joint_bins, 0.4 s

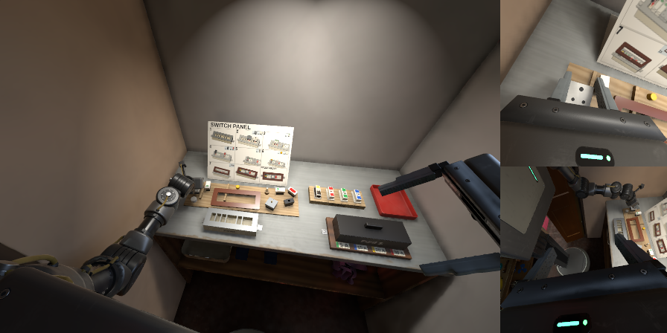R joints 81 57 -42 138 -63 40 -93, 334 -156 530, -18 76 -62, 95 29 8, 110. L joints 17 21 -5 74 -7 -48 -148, 655 446 74, 67 21 -71, 30 -96 0, 44. Torso joints 933. Base. Camera 130 23 792, 68 20 -70, 28 -96 0

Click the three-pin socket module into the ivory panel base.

128 127 127 127 127 127 127 255 111 122 105 182 150 93 125 79 129 128 128 128
